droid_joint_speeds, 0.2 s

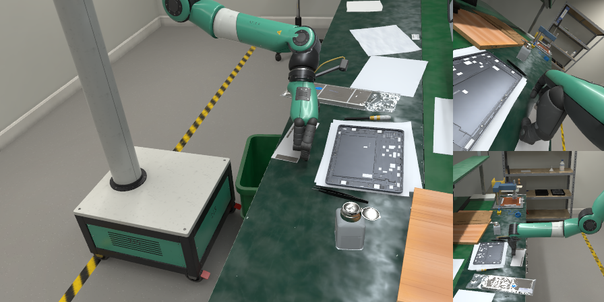R joints 13 27 56 -45 -72 82, 682 -287 12, 1 -15 -99, 10 -98 15, 35, tips 22 20 139, 23 96 141, 8 55 93. Camera 848 -1135 633, -34 75 -57, 94 34 -11

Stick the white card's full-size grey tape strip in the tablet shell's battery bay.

[0.00, 0.00, 0.00, 0.00, 0.00, 0.00, 0.70, 0.000, 0.000, 0.000, 0.000, 0.000, 0.000, 0.000, 0.000, 0.000]
